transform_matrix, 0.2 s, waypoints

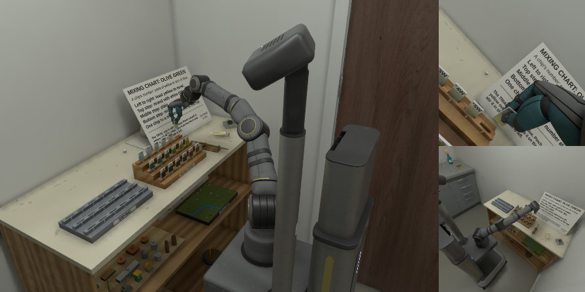R 588 -261 949, 11 0 -99, 99 0 11, 0, tips 13 33 104, 18 41 105, 4 43 104. Base. Camera -280 794 1535, 47 -75 -46, -86 -51 -3
matrix: -0.003 0.993 0.115 0.588 1.000 0.003 0.002 -0.261 0.002 0.115 -0.993 0.949; gripper: 0.000; thumb: 0.013 0.033 0.104; index: 0.018 0.041 0.105; middle: 0.004 0.043 0.104
base: 0.000 0.000 0.000

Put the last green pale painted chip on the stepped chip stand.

matrix: -0.002 0.993 0.116 0.588 1.000 0.002 0.000 -0.262 0.000 0.116 -0.993 0.930; thumb: 0.018 0.064 0.086; index: 0.014 0.018 0.092; middle: 0.004 0.033 0.098
